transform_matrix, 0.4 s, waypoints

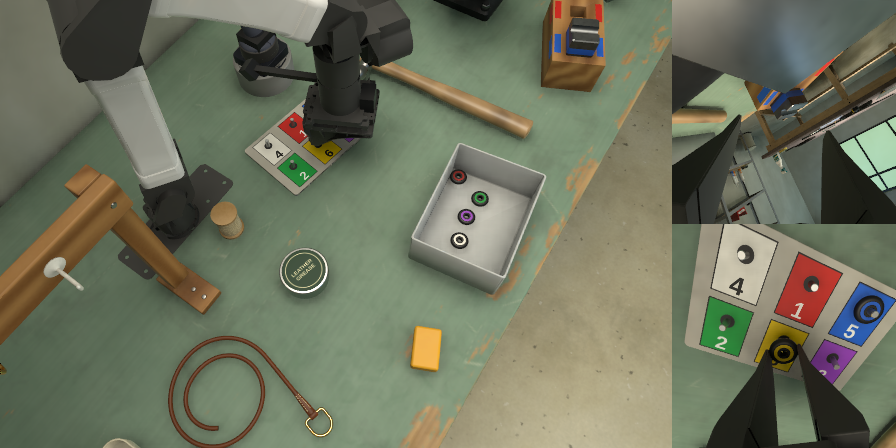R 166 -73 36, -1 2 -100, -43 90 2, 25. L 299 305 144, 76 -7 -65, 54 63 56, 75. Camera 501 -428 701, -30 33 -90, 82 57 -6
right matrix: -0.904 -0.427 -0.005 0.166 -0.427 0.904 0.018 -0.073 -0.003 0.019 -1.000 0.036; gripper: 0.025
left matrix: -0.368 0.537 0.759 0.299 0.776 0.627 -0.067 0.305 -0.512 0.564 -0.648 0.144; gripper: 0.075

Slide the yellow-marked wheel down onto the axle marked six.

right matrix: -0.904 -0.427 -0.003 0.166 -0.427 0.904 0.021 -0.073 -0.006 0.021 -1.000 0.032; gripper: 0.022
